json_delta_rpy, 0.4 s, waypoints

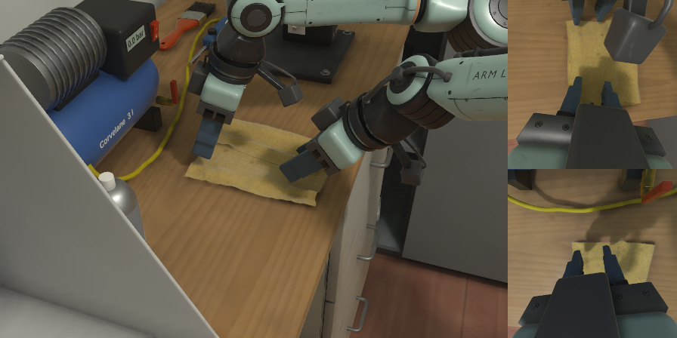R 572 -201 44, 32 0 -95, -3 -100 0, 36. L 434 -163 44, 61 -31 -73, -45 -89 0, 36. Camera 404 461 541, 12 -77 -63, -99 -13 -2

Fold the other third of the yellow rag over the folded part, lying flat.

{"right": {"position": {"x": 3.3, "y": 31.1, "z": 8.4}, "rotation": {"roll": -0.3, "pitch": -3.0, "yaw": 1.5}}, "left": {"position": {"x": -1.6, "y": 28.7, "z": 9.3}, "rotation": {"roll": -0.9, "pitch": -1.4, "yaw": -1.4}}}
